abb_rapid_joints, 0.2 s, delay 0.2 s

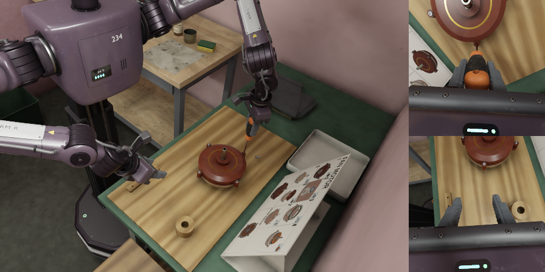R joints 112 55 -124 121 -31 20 71, 419 -54 211, 0 67 -74, 100 0 -1, 52. L joints 132 43 -145 100 -62 25 -162, 498 304 210, -1 -1 -100, -86 51 1, 33. Torso joints 813. Base. Camera 865 -372 924, -45 53 -72, 70 71 8
T_ROB_R: MoveAbsJ [112.1,55.2,-124.1,121.2,-31.2,19.9,70.9], vmax, fine, tool0;
T_ROB_R: g_MoveTo 52.3;
T_ROB_L: MoveAbsJ [132.3,43.4,-145.2,100.4,-62.1,25.3,-162.5], vmax, fine, tool0;
T_ROB_L: g_MoveTo 32.5;
Set_torso [812.8];
Set_base [0.0,0.0,0.0];

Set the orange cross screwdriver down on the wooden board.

T_ROB_R: MoveAbsJ [112.0,55.3,-124.2,121.2,-31.1,19.9,70.7], vmax, fine, tool0;
T_ROB_L: MoveAbsJ [133.1,43.8,-144.7,101.3,-62.6,24.4,-161.1], vmax, fine, tool0;
T_ROB_L: g_MoveTo 23.0;
Set_base [0.0,-0.1,0.0];
